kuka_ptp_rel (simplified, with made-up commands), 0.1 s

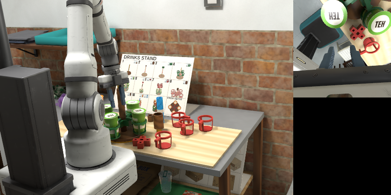R joints -26 14 128 -9 47 149, 394 133 199, -9 -17 -98, 89 -45 0, 36. Torso joints 538. Camera -749 -794 714, 78 54 -32, 54 -84 -8

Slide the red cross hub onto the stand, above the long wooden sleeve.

PTP_REL {A1 3.59, A2 1.39, A3 1.84, A4 1.81, A5 -5.00, A6 3.11}
